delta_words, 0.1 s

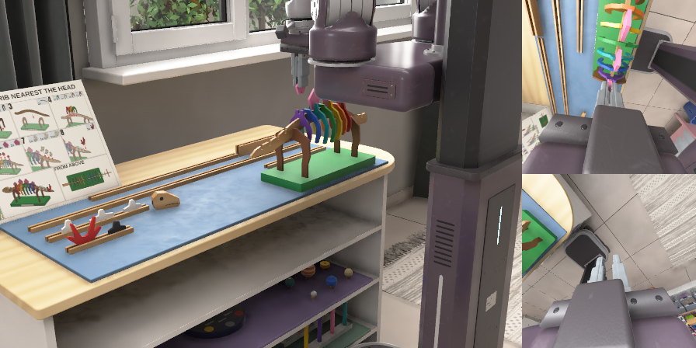R 529 272 1758, 0 100 0, 95 0 31, 16. L 94 284 1586, 1 100 1, 72 0 -69, 5. Base. Camera 1280, -1 31 95, 100 2 0

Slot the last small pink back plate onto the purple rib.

R right 0 tipaway 0 L left 2 down 22 near 16 tipnear 1 close 5 B500500500
